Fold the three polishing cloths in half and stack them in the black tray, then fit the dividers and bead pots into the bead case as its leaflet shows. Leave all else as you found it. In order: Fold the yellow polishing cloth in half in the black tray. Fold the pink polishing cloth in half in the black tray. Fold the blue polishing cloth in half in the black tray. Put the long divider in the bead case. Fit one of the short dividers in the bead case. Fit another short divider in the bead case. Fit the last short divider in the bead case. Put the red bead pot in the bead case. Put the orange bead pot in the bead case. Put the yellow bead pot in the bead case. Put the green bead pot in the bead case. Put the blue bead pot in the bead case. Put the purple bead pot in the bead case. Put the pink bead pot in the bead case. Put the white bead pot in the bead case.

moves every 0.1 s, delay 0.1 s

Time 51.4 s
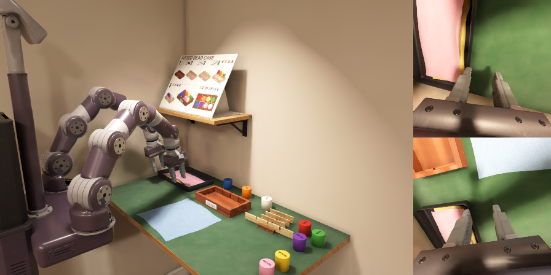C513 R466629580513599511423517438040e433542519 L437632614513599511423517438040e387534571

R498502455496502505500 L500502457496502505500
R503503455497501504500 L505503457497501504500
R508503456497501503500 L509504457497501503500
R512504457497500503503 L512505458497500502503
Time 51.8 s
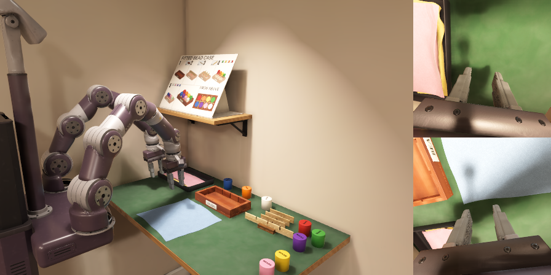C513 R466631561507600506421509439040e434535510 L438633596507600506421509439040e388532564

R514505458 L513506458498500502500
R515506458498500502500 L515506458498500502500
R515506458 L515506458
R515506458498500501500 L516506458498500501500
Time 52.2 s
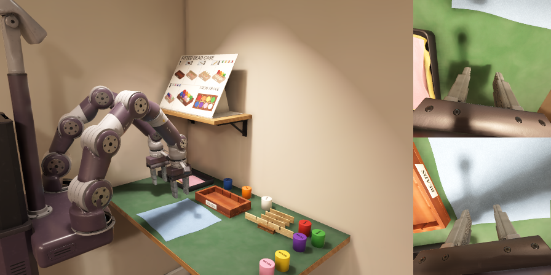C513 R472633544504600504421505439043e437532502 L444636579504600504421505439043e392533557

R515505458498500501500 L516506458498500501500
R515505459498500501500 L516506459498500501500
R515506460498500501500 L515506460498500501500
R514507462498500501500 L514507462498500501500
